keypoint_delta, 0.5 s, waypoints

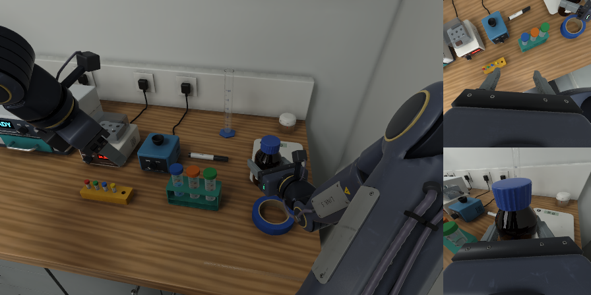R 122 484 548, -33 21 92, 94 0 34, 69. L -214 319 395, 19 88 43, 78 13 -62, 72. Camera 599, 1 62 78, 100 -1 0

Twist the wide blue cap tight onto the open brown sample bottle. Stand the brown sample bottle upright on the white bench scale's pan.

R538507590546498526534498493 L500500500500500500500500500
